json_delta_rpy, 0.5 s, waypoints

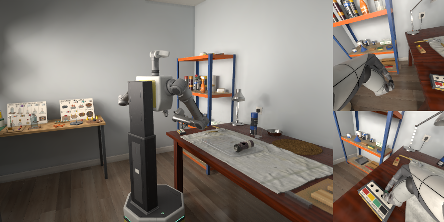R 504 101 67, 6 33 -94, 98 -17 0, 2, tips 16 37 134, 18 63 136, 7 48 68, -11 47 61. L 521 378 153, 3 -37 -93, -100 -8 0, 3, tips 16 -36 134, 17 -62 136, 7 -49 68, -11 -46 60. Base. Camera -1097 -1345 660, 67 72 -19, 73 -69 -2

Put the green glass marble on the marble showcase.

{"right": {"position": {"x": 1.0, "y": 5.3, "z": -22.9}, "rotation": {"roll": 0.3, "pitch": 0.3, "yaw": 0.0}, "grip": 0.00, "thumb": {"thumb_x": 1.0, "thumb_y": 1.5, "thumb_z": -0.5}, "index": {"index_x": 0.0, "index_y": -1.5, "index_z": -0.5}, "middle": {"middle_x": 0.0, "middle_y": 0.0, "middle_z": -0.1}, "ring": {"ring_x": 0.0, "ring_y": 0.1, "ring_z": 0.0}}, "left": {"position": {"x": -0.1, "y": 0.2, "z": 0.0}, "grip": 0.00, "thumb": {"thumb_x": 1.0, "thumb_y": -12.0, "thumb_z": -3.9}, "index": {"index_x": 1.7, "index_y": 11.9, "index_z": -4.1}, "middle": {"middle_x": 0.0, "middle_y": 0.0, "middle_z": -0.2}, "ring": {"ring_x": 0.0, "ring_y": 0.4, "ring_z": 0.1}}}
